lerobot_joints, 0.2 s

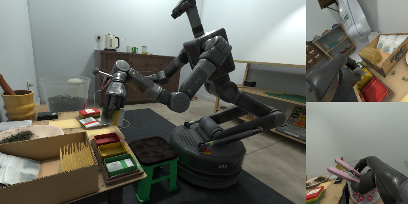R joints 58 32 -29 70 -35 25 119, 752 -178 161, 41 83 -38, 79 -11 61, 35, tips 14 20 124, 24 72 125, 6 70 125, -10 41 61, -22 40 56. L joints 61 13 -4 87 -42 -108 77, 635 434 144, 11 27 -96, 9 -96 -26, 2, tips 15 -39 124, 24 -55 125, 6 -56 125, -10 -41 59, -22 -40 53. Torso joints 21. Base. Camera 538 1031 379, -11 -95 -28, -99 9 8
{"right_j1.pos": 58.2, "right_j2.pos": 31.8, "right_j3.pos": -29.4, "right_j4.pos": 70.0, "right_j5.pos": -35.0, "right_j6.pos": 25.4, "right_j7.pos": 119.2, "right_grip.pos": 37, "right_thumb_x.pos": 14.0, "right_thumb_y.pos": 20.4, "right_thumb_z.pos": 124.0, "right_index_x.pos": 23.8, "right_index_y.pos": 71.6, "right_index_z.pos": 125.0, "right_middle_x.pos": 6.3, "right_middle_y.pos": 69.9, "right_middle_z.pos": 125.1, "right_ring_x.pos": -10.0, "right_ring_y.pos": 41.4, "right_ring_z.pos": 61.0, "right_little_x.pos": -21.8, "right_little_y.pos": 39.8, "right_little_z.pos": 55.6, "left_j1.pos": 60.8, "left_j2.pos": 12.8, "left_j3.pos": -4.3, "left_j4.pos": 87.4, "left_j5.pos": -41.7, "left_j6.pos": -107.9, "left_j7.pos": 76.6, "left_grip.pos": 2, "left_thumb_x.pos": 14.7, "left_thumb_y.pos": -39.0, "left_thumb_z.pos": 123.5, "left_index_x.pos": 23.6, "left_index_y.pos": -55.4, "left_index_z.pos": 125.0, "left_middle_x.pos": 6.1, "left_middle_y.pos": -56.0, "left_middle_z.pos": 124.6, "left_ring_x.pos": -9.7, "left_ring_y.pos": -41.4, "left_ring_z.pos": 59.4, "left_little_x.pos": -21.7, "left_little_y.pos": -40.4, "left_little_z.pos": 53.2, "t1.pos": 21.4, "forward.pos": 0.0, "left.pos": 0.0, "turn_left.pos": 0.0}

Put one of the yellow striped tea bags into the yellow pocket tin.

{"right_j1.pos": 58.2, "right_j2.pos": 31.8, "right_j3.pos": -29.3, "right_j4.pos": 70.0, "right_j5.pos": -35.0, "right_j6.pos": 25.5, "right_j7.pos": 119.1, "right_grip.pos": 21, "right_thumb_x.pos": 14.1, "right_thumb_y.pos": 24.5, "right_thumb_z.pos": 123.9, "right_index_x.pos": 23.6, "right_index_y.pos": 70.3, "right_index_z.pos": 125.4, "right_middle_x.pos": 6.3, "right_middle_y.pos": 68.1, "right_middle_z.pos": 124.6, "right_ring_x.pos": -10.1, "right_ring_y.pos": 41.5, "right_ring_z.pos": 60.9, "right_little_x.pos": -21.5, "right_little_y.pos": 39.7, "right_little_z.pos": 55.4, "left_j1.pos": 64.3, "left_j2.pos": 13.3, "left_j3.pos": -1.9, "left_j4.pos": 77.1, "left_j5.pos": -45.1, "left_j6.pos": -108.8, "left_j7.pos": 79.8, "left_grip.pos": 0, "left_thumb_x.pos": 15.4, "left_thumb_y.pos": -41.9, "left_thumb_z.pos": 122.6, "left_index_x.pos": 23.2, "left_index_y.pos": -54.4, "left_index_z.pos": 124.8, "left_middle_x.pos": 5.7, "left_middle_y.pos": -54.6, "left_middle_z.pos": 124.0, "left_ring_x.pos": -9.7, "left_ring_y.pos": -41.5, "left_ring_z.pos": 59.3, "left_little_x.pos": -21.5, "left_little_y.pos": -40.5, "left_little_z.pos": 53.1, "t1.pos": 21.6, "forward.pos": 0.0, "left.pos": 0.0, "turn_left.pos": 0.0}
